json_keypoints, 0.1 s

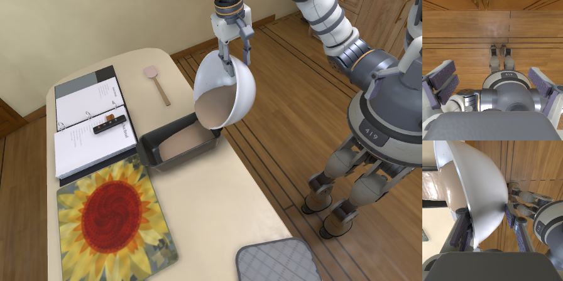R 399 -271 252, -9 -1 -100, -100 1 9, 46. L 265 96 290, 0 0 -100, 0 -100 0, 120. Camera 660 226 656, -16 -58 -80, -89 43 -13
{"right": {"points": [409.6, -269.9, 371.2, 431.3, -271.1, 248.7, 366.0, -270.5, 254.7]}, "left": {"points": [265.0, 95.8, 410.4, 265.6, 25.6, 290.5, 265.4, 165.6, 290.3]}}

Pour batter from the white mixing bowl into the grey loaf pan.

{"right": {"points": [415.5, -269.0, 376.0, 435.4, -270.6, 253.4, 371.2, -269.9, 259.9]}, "left": {"points": [263.7, 96.4, 410.9, 264.3, 26.1, 291.0, 264.2, 166.1, 290.7]}}
